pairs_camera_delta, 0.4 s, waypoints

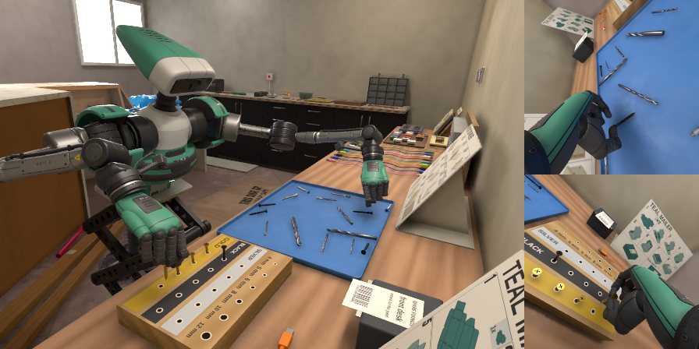R -168 163 555, 2 98 20, 87 9 -49, 0, tips 19 36 106, 20 53 108, 7 44 67, -10 41 60, -21 41 53. L 328 94 985, 10 95 30, 27 -31 91, 8, tips 18 -31 106, 18 -64 107, 6 -43 73, -10 -41 65, -21 -39 58. Base. Camera 426, 4 -95 -32

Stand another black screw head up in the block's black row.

R: position x=-13 y=+5 z=+13 rotation rx=+1.0 ry=+0.2 rz=-0.4 thumb thumb_x=+0 thumb_y=+3 thumb_z=-1 index index_x=+0 index_y=-2 index_z=-2 middle middle_x=+0 middle_y=+0 middle_z=+0 ring ring_x=+0 ring_y=+0 ring_z=+0 little little_x=+0 little_y=+0 little_z=+0 | L: position x=-22 y=+26 z=+9 rotation rx=-0.5 ry=+1.0 rz=+0.5 grip=-2 thumb thumb_x=+0 thumb_y=-2 thumb_z=+0 index index_x=+0 index_y=+3 index_z=+0 middle middle_x=+0 middle_y=+0 middle_z=+1 ring ring_x=+0 ring_y=+0 ring_z=+0 little little_x=+1 little_y=+0 little_z=+1 | base forward=+0 left=+0 turn_left=+0.0
